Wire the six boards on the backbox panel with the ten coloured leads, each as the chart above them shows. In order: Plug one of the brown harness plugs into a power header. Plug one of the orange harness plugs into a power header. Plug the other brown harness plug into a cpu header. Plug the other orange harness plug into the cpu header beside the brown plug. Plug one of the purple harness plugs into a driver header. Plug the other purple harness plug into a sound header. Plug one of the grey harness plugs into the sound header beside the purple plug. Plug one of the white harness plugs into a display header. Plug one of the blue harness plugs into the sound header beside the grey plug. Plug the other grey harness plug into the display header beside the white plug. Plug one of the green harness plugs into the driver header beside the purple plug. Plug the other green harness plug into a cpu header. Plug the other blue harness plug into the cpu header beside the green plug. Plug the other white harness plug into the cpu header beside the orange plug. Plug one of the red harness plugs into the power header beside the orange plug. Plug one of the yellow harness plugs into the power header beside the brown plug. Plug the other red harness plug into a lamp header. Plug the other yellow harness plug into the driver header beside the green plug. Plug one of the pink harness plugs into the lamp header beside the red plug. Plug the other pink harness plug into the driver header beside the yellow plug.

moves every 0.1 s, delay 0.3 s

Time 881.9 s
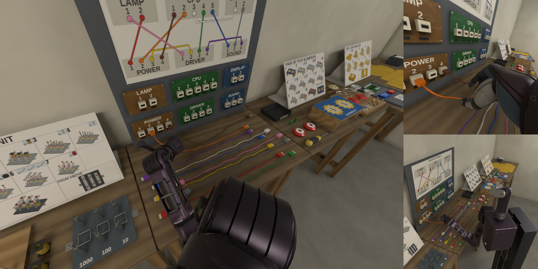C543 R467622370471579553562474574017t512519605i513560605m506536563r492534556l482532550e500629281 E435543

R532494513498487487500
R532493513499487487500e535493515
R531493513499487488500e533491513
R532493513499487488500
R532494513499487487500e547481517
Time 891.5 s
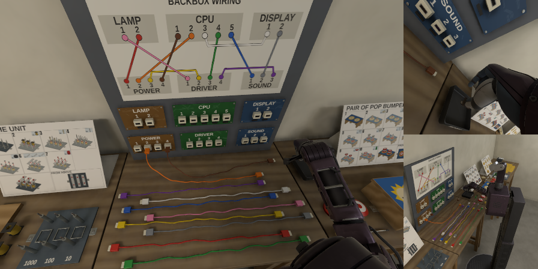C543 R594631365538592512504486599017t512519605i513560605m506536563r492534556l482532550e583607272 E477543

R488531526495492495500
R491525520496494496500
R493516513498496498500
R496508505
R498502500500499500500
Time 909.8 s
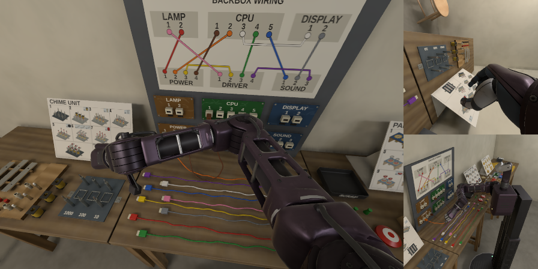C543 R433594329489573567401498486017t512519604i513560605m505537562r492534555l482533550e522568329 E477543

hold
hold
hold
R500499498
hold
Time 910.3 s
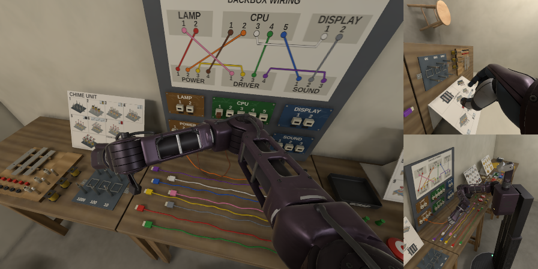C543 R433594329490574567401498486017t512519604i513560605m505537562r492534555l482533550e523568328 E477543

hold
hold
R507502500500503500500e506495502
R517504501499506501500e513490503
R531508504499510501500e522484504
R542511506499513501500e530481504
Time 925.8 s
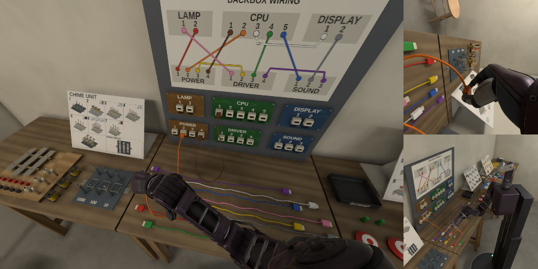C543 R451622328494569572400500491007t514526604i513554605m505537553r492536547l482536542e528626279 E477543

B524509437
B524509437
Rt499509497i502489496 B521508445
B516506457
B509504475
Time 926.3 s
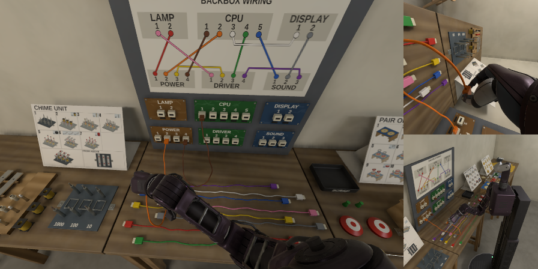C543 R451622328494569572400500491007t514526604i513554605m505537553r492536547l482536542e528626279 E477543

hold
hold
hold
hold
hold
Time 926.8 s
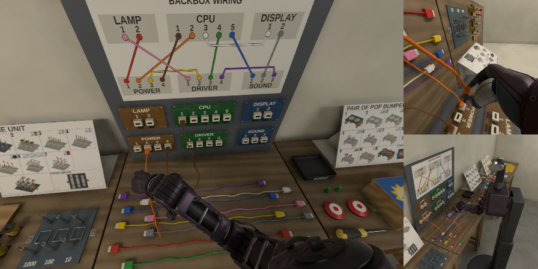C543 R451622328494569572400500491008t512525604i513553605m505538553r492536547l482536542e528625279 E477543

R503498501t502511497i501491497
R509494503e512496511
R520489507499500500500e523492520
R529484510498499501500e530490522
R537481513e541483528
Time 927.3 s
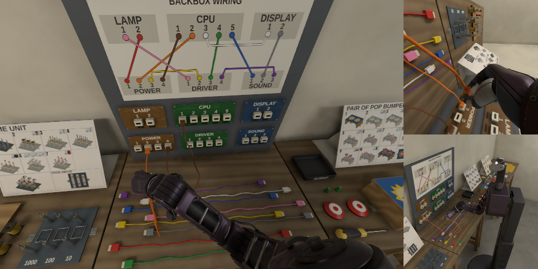C543 R453621329494569572400500491008t512525604i513553604m505538553r492536547l482536542e530625281 E477543

R541478514498499501500t501512497i502489497e553472535
R541478516t501515496i502487496e558462535
R539478518498500501500t502517495i503484495e557455530
R533480524498500501500t501514496i502486496e545460520
R527482530498499500500t502511497i502488497e530469512
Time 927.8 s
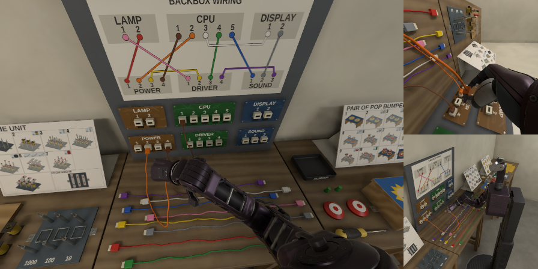C543 R470612335492571570401498490007t512526604i513553605m505538553r492536547l482536542e554613297 E477543

R520484537498499500500t501510497i501490497
R515486542498500501500
R512488543498500501500t501511497i501488496
R510491540t502514496i502486495
R507495534t502516495i502483494
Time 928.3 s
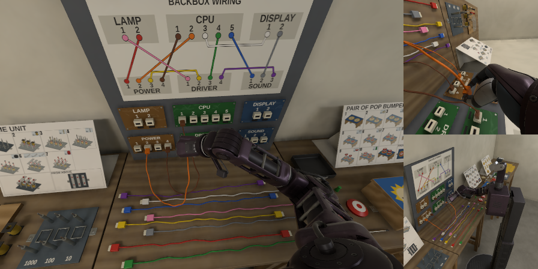C543 R486602351490573567401497489007t512526604i513554605m505538553r492536547l482536542e568597305 E477543

R503498529500500500500t502519493i503482493
R500502523t503521492i504480492
R498504518t502514495i502486495
R497503512t502511497i501489496
R498501507500500500500t503509497i498490496
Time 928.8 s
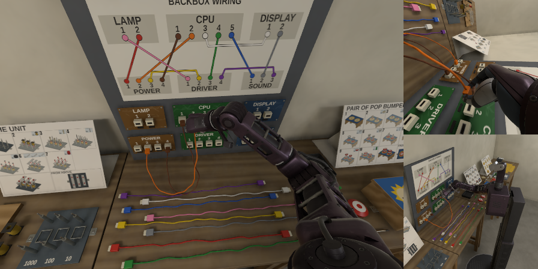C543 R490600371489575565401496489006t512526604i514553605m505538553r492536547l482536542e566592310 E477543

R499500503
Rt502510497
Ri501490497
hold
hold
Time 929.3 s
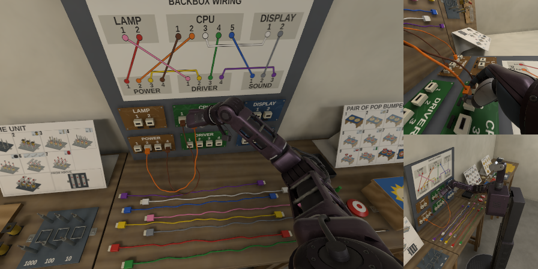C543 R489601376489575565401496488007t513525604i514553605m505538553r492536547l482536542e563592312 E477543

hold
R500499500500499500500
R500498502500498500500
R500498503
R499499502
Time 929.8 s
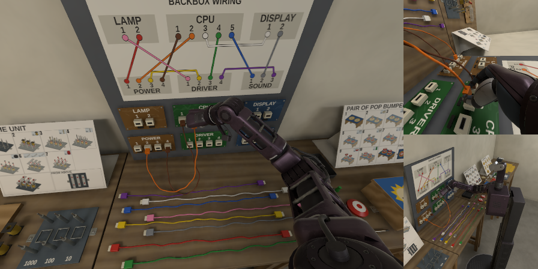C543 R490601376489575565401496488007t513526604i513553605m505538553r492536547l482536542e563592312 E477543

R499499502
R499499502
R498500502501500499500
R498500501502500499500
R499499502499500499500t500512497i501489497
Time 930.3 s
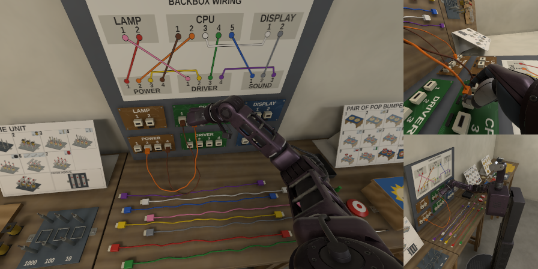C543 R490600378488575565401496487007t513526604i513553605m505538553r492536547l482536542e562591312 E477543

R499499503496500499500t500514496i502487496
R499499503498500499500t500517494i502484494
R499500502502500499500t501519493i503482493
Rt501521492i503480492
Rt501523491i504478491
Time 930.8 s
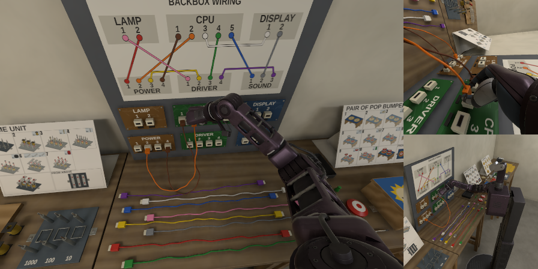C543 R489600379489576564401497487007t514526604i513553605m505538553r492536547l482536542e561590314 E477543

hold
hold
R499503502504500501500t501527488i505474488
R499504503507499501500t503534482i507468482
R500502504502499500500t503535481i507467481
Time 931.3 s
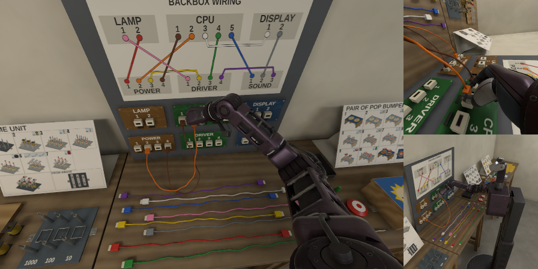C543 R489600379489575565401498486006t514526604i513553605m505538553r492536547l482536542e561590314 E477543

R499498506495499499500t503535481i507466480
R498498507493499498500t502535481
R499499506496499498500
R499502506502499499500
R499504505507500500500
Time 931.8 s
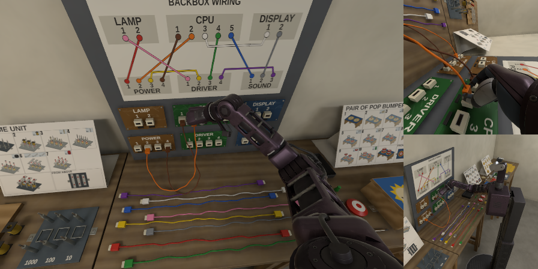C543 R489600380488576564401498484006t515527604i513553605m505538553r492536547l482536542e561590315 E477543

R499505505510500501500
R499505505509500501500
R499502506500500499500
R498498508490500498500
R498495509485500498500
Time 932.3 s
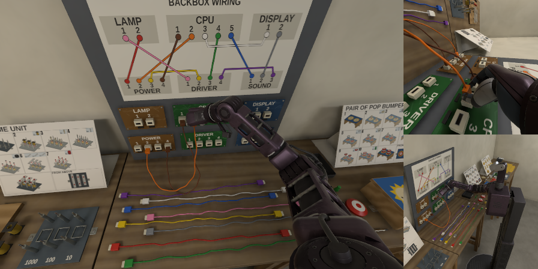C543 R489601380488569571401500483005t515527604i513553605m505538553r492536547l482536542e562591313 E477543

R498495509486500499500
R498500507497500500500
R499505505510500500500
R499507503516500501500t500534481
R499507503515500501500
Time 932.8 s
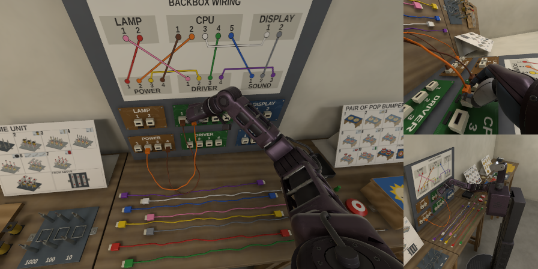C543 R489600381489580559402499483006t515527604i513553605m505538553r492536547l482536542e558587318 E477543

R499502504504500500500
R498499506492499499500
R498499506491499499500
hold
hold
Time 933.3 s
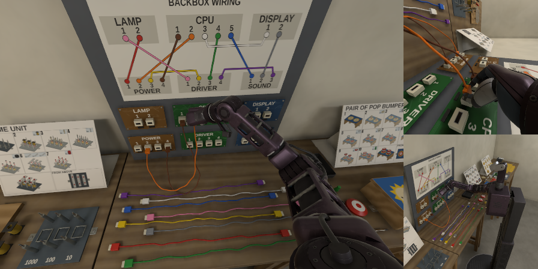C543 R489601381488573567402501482005t514528604i513553605m505538553r492536547l482536542e561590315 E477543

R499500501t499527488i505472486
R499500498t499509497i501490497
Rt500499500i500501500
R500499498t500497500i500503500
R500496497t500496500i500505500
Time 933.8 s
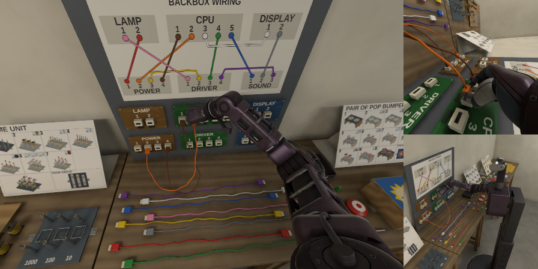C543 R489600380488575565402501481006t514527604i513553605m505538553r492536547l482536542e561589315 E477543

R499492495t499492500i500506500m500499504r500499503l500499503
R500486492t499494500m500499506l501497503
R500482489i500501500m500499506r500498506l500499503
R500482489m500500505r500499503l501498503
R500485491m500500504l500499504
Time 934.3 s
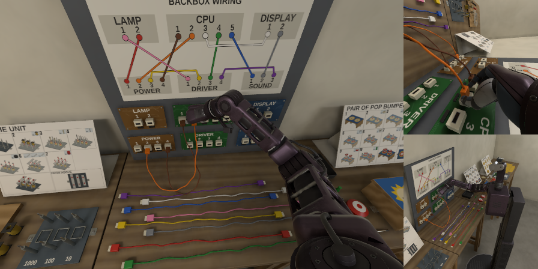C543 R490597378488575565402501482017t513520604i513561605m505537556r492535549l482534544e562588315 E477543

R500491494m500500502r500500502
Rm500500502
hold
Rr500500502l500500501
hold
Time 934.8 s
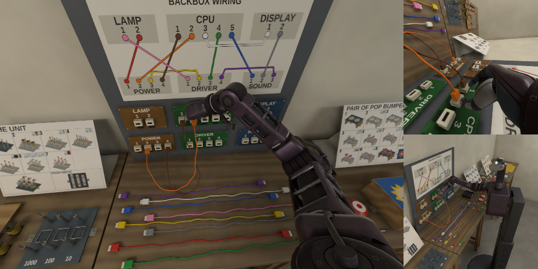C543 R490591375488575565402501481017t513518604i513560605m505536562r492534554l482532549e563585315 E477543

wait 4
R499499498
hold
hold
hold
R502499493
R506498485500502501500
R511497473500504501500
R516497462499505500500
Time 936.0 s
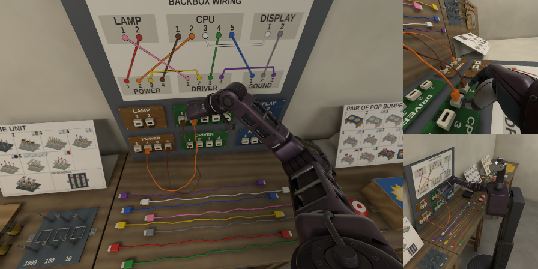C543 R490591374488575565402501481017t513518604i513560605m505536563r492534555l482532550e564585315 E477543

R519496457499506500500e530499480
R520496455499507501500
R522497457498507501500
R524498463498506500500
R529500475498506500500
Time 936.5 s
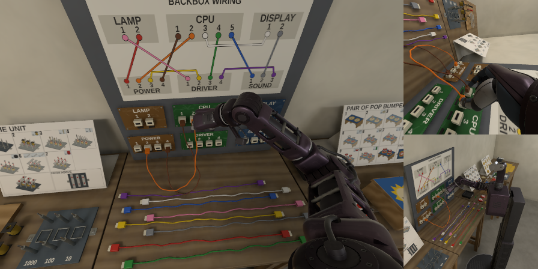C543 R499589355494575565400499492017t513518604i513560605m505536563r492534555l482532550e578585306 E477543

R533501486499506501500
R531501492499504501500
R524501495499502500500e521474475
R519502498499502499500
R520503501500503500500
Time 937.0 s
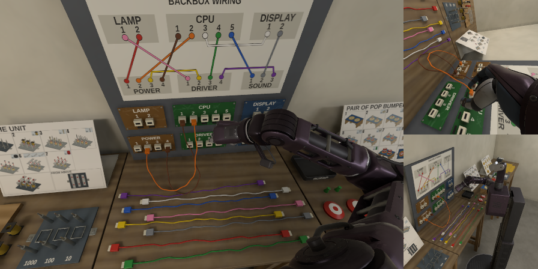C543 R515589343499577564400497502017t513518604i513560605m505536563r492534555l482532550e597569290 E477543

R523502501500504500500
R532503500499505500500
R543504499499506500500
R549504498499506500500
R549504498499506500500e499518468
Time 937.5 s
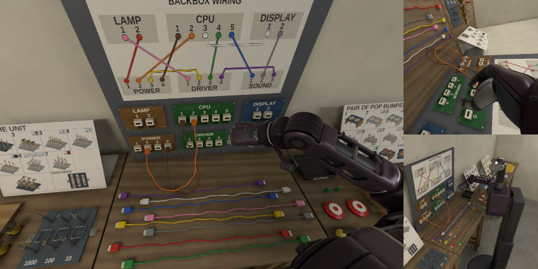C543 R529590343502577563400497508017t513518604i513560605m505536563r492534555l482532550e599580278 E477543

R549504499499506500500e503506469
R549504500499507500500e505499472
R547504500499507500500e504496477
R543504500499506500500e505493479
R533503500499504499500
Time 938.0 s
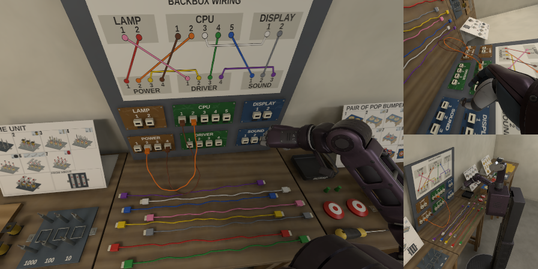C543 R556593342508579561402495519017t513518604i513560605m505536563r492534555l482532550e600588260 E477543

R521501500499503499500
R509501501
R502501501500501500500
hold
hold
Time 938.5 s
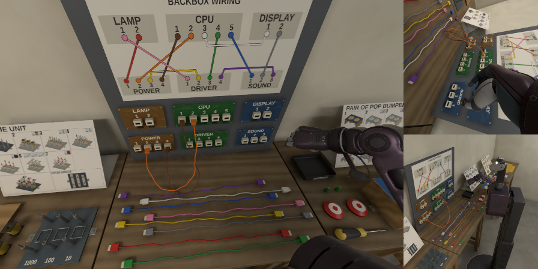C543 R572594342512580559403496525017t513518604i513560605m505536563r492534555l482532550e601587254 E477543

R498499500
hold
B500502497
B502509484
B504519467
B506528451
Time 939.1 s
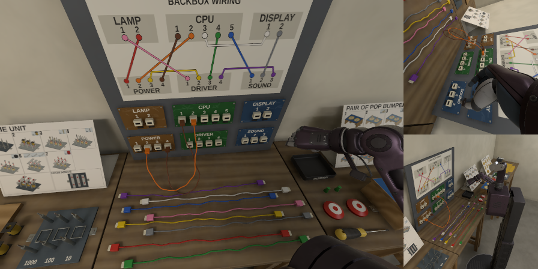C543 R572594342512579559403496526017t513518604i513560605m505536563r492534555l482532550e601587254 E477543

B507534441
B508536436
B508534439
B507528450
B505521464
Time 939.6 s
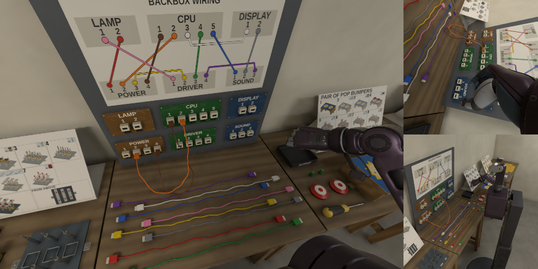C543 R572594342512579560403496526017t513518604i513560605m505536563r492534555l482532550e601587255 E477543

B502511481
hold
hold
hold
hold
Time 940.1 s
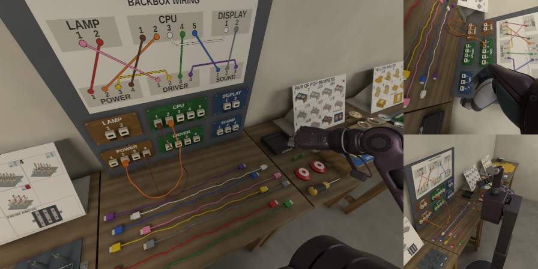C543 R573594342512579560403496526017t513518604i513560605m505536563r492534555l482532550e602587254 E477543

hold
hold
hold
hold
R496504504500502500500
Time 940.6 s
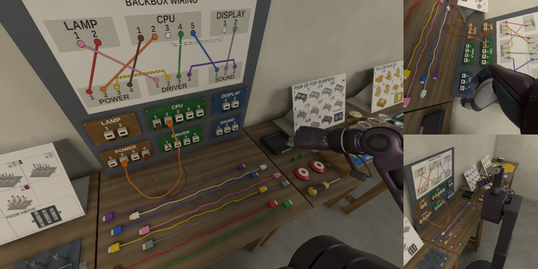C543 R572594342512579560403496526017t513518604i513560605m505536563r492534555l482532550e601587254 E477543

R492509508499505500500
R487516514498510501500
R483522519498513501500
R481527523498515501500
R480529525497517502500
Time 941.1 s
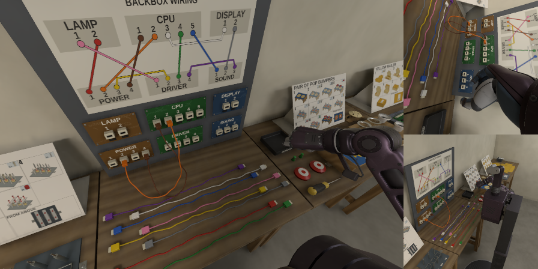C543 R569598346516581557406495533017t513518604i513560605m505536563r492534555l482532550e601587256 E477543

R479529525497518502500
R479529525498517502500
R480530525498517502500
R481530525497517502500e479520530
R480529525497517501500
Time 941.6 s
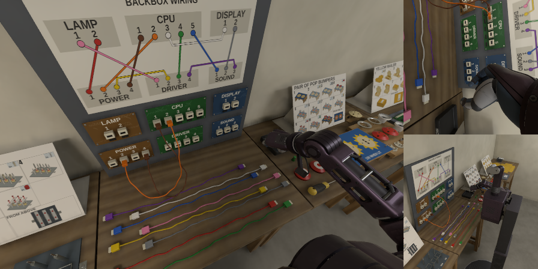C543 R560614358530584546420495560017t513518604i513560605m505536563r492534555l482532550e599587269 E477543

R480530525498517501500
R481531522498516502500
R483534517498515502500
R487538510498513501500
R492539504498510501500
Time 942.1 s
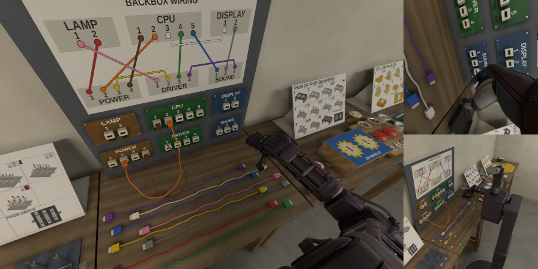C543 R551630370539587531443497582017t513518604i513560605m505536563r492534555l482532550e584601283 E477543

R495530500499507500500
R497519499500504500500
R498509499500502500500
R499503499500501500500
R499500499
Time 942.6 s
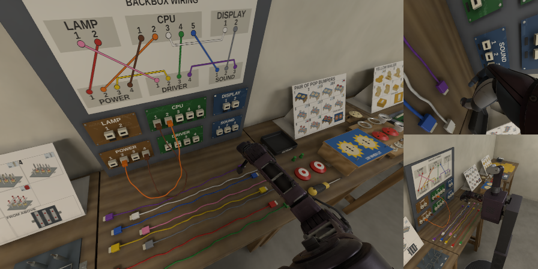C543 R547647373542588521457498590017t513518604i513560605m505536563r492534555l482532550e571611285 E477543

hold
hold
R497503498502500497500
R495508497504501494500
R492513496506501490500
R490516495508501487500
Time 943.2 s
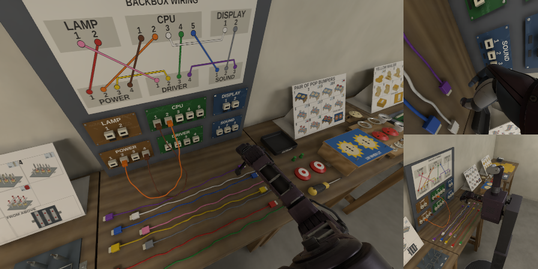C543 R547648373543588522458498591017t513518604i513560605m505536563r492534555l482532550e570612284 E477543

R489518494508501487500
R491518495507501488500
R494517497504501492500
R497514498502500496500
R499511499501500499500
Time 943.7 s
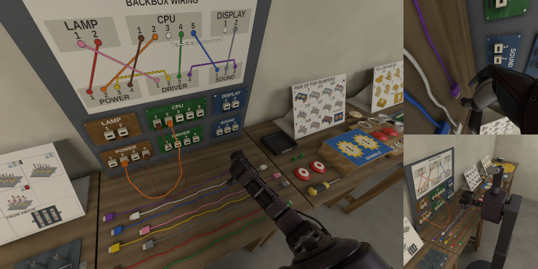C543 R543657371561573531459495591017t513518604i513560605m505536563r492534555l482532550e562619280 E477543

R499508499
R499504499
hold
hold
Rt501504501i500496501
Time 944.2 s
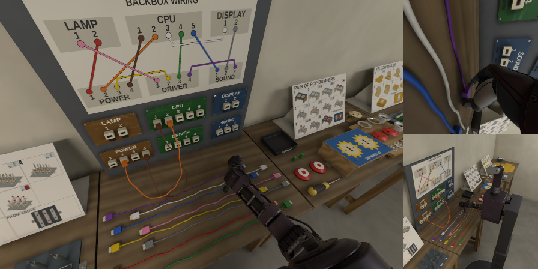C543 R543662371563571532459495591017t512518604i513560605m505536563r492534555l482532550e559621279 E477543

Ri500496500
Ri500495500
Rt501505500i500494500
Rt501506500i500495500
Ri500494500
Rt501502499i500497499
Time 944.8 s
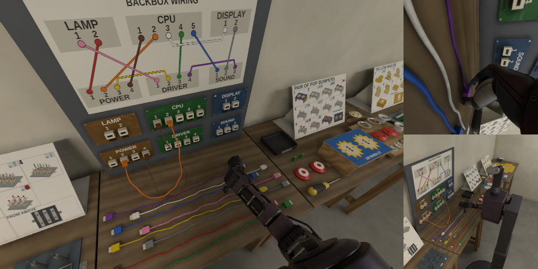C543 R543662371563571532459495591013t512521605i513556605m505536563r492534555l482532550e559621279 E477543

Rt501509497i501491497m500500499r500500499l501501499
Rt502515495i502485495m500500497r500500497l501500498
Rt502512497i502490497
Rt501509498i501492498m500500497l501500498
Rm500500497r500500498l501500498
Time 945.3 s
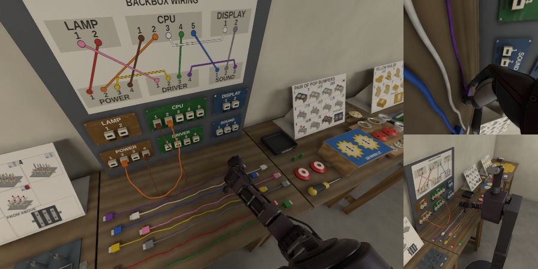C543 R543662371563571532459495591008t512524604i513552605m505536562r492534554l482533549e559621279 E477543

Rt502509498r500500498
Rm500500497r500500498l500500498
hold
Rm500500497r500500498l500500498
hold
R499500500
R499500501m500501499r499501499l500501499
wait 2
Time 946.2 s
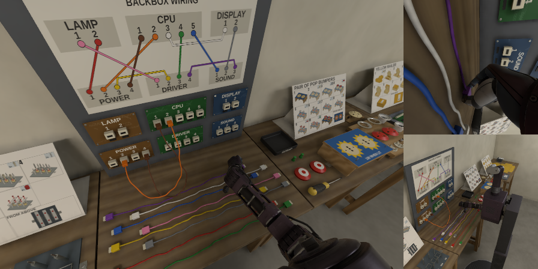C543 R543662371563571532459495591008t512524604i513552606m506537555r492534549l483533544e559621279 E477543

hold
R500496499t502511497i502489496m500500499r500501499l500501500
R500491497500499500500t502512497
R500484495500497500500t501513496i502488496l500501499
R500478493500494500500r500501499
R500475490500489500500
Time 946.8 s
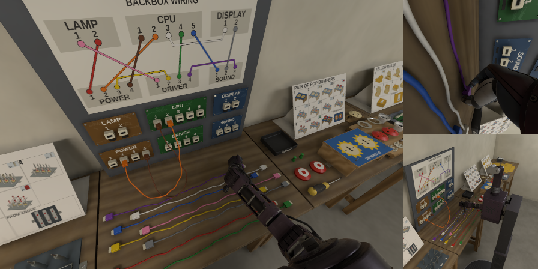C543 R543660371563571532459495591008t512524605i513552605m506538553r491535548l482534544e560620278 E477543

R498475488500485500500
R497475487499483500500t501515496i502485495
R497475488499482500500t502518495i503483494
R497476488499481500500t502520493i503481492
R495478489499481500500t503522492i504478491
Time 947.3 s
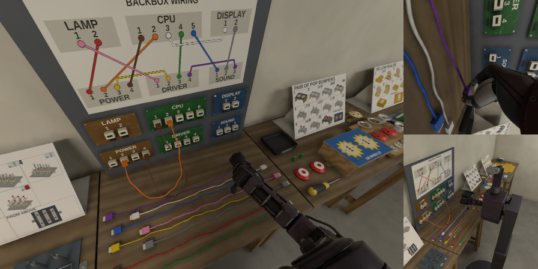C543 R542648366554571545440495580008t512524604i513552605m506537553r491536547l482535543e574613276 E477543

R491482493500482500500t503524490i505476489
R487487498500482500500t503525490i505475489
R481492503499482500500t502522492i504478491
R477496506499481500500t502519493i504481492
R476499508499481500500t503522492i504478491
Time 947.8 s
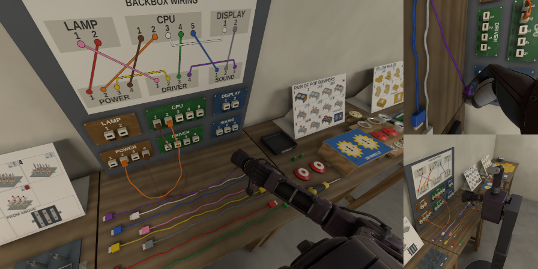C543 R538638362536571560416496555007t512525604i513552605m506537553r491536547l482535543e589599278 E477543

R476499508499482500500t503524491i502476489
R476499508499482501500t506524491i500475488
R475499508499481501500t507525490
R475498508499481500500
R475498508499481500500
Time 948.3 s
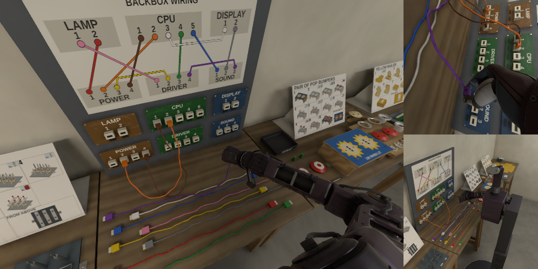C543 R524637366514572567403497523006t509526604i514551606m506537553r491536547l482535543e589590289 E477543

R476499508499482500500
R476499509500482500500
R476499508500482500500t504522492i504479491
R475498508499481500500t503515496i503486495
R475498508499481501500t502512497i502488496
